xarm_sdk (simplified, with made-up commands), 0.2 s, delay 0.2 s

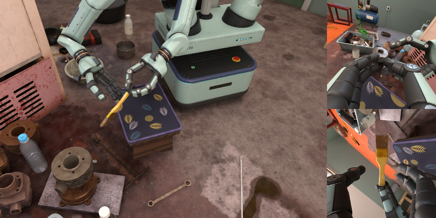R 384 -618 383, 80 36 -49, -60 55 -58, 87, tips 0 -55 177, 15 54 178, -15 54 178. L 410 -531 416, 41 -83 -39, -79 -53 30, 5, tips 0 14 176, 15 -14 178, -15 -14 178. Camera 1142 -688 1090, -64 26 -73, 33 94 4
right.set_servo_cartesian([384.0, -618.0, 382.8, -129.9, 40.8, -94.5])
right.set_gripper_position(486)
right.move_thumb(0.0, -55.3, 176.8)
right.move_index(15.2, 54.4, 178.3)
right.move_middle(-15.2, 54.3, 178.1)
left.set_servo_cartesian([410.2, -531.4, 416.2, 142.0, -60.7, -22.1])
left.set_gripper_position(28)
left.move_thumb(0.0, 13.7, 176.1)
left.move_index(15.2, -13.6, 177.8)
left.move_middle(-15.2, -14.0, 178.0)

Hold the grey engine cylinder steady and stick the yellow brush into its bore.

right.set_servo_cartesian([378.6, -665.6, 363.8, -132.8, 47.6, -102.8])
right.set_gripper_position(688)
right.move_thumb(0.0, -75.6, 176.4)
right.move_index(15.2, 73.3, 178.3)
right.move_middle(-15.2, 73.9, 178.1)
left.set_servo_cartesian([411.1, -533.7, 414.9, 147.6, -63.0, -29.8])
left.set_gripper_position(0)
left.move_thumb(0.0, -4.2, 168.1)
left.move_index(15.2, 0.9, 171.9)
left.move_middle(-15.2, 1.4, 171.9)
